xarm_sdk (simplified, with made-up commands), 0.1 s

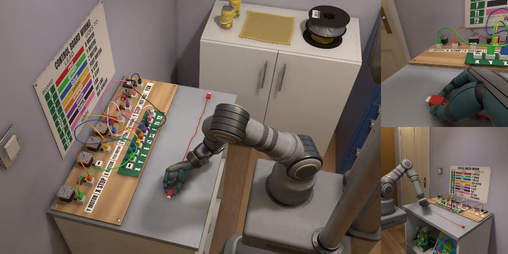R 431 63 870, 3 77 -64, 100 -3 1, 7, tips 14 25 105, 13 53 106, 5 36 62. Base. Camera 193 735 1960, 17 -65 -74, -97 -25 0
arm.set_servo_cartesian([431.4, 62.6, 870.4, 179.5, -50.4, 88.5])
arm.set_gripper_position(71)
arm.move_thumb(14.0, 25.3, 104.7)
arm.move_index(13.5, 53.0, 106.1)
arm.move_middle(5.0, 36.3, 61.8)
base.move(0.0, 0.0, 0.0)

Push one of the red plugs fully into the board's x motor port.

arm.set_servo_cartesian([430.1, 62.8, 868.2, 180.2, -50.2, 88.1])
arm.set_gripper_position(0)
arm.move_thumb(12.8, 29.1, 103.9)
arm.move_index(13.4, 46.6, 104.2)
arm.move_middle(4.9, 36.4, 61.9)
base.move(0.0, 0.1, 0.0)
